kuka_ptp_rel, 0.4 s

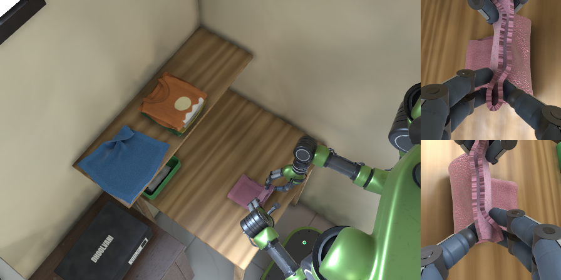R joints -8 -20 114 25 -98 -10, 379 -68 900, 49 53 -69, 81 0 58, 0, tips 0 -10 146, 12 6 147, -12 6 147. L joints -18 -19 113 25 -94 0, 380 26 901, 50 -52 -69, -81 0 -58, 2, tips 0 12 147, 12 -6 147, -12 -6 148. Torso joints 735. Base. Camera 183 499 2493, 28 -34 -90, -81 -58 -4

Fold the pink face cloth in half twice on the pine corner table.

R: PTP_REL {A1 0.72, A2 5.50, A3 -6.39, A4 0.50, A5 -2.50, A6 0.59}
L: PTP_REL {A1 2.15, A2 5.49, A3 -6.69, A4 1.08, A5 -2.71, A6 -1.00}
L: GRIP(0.0)
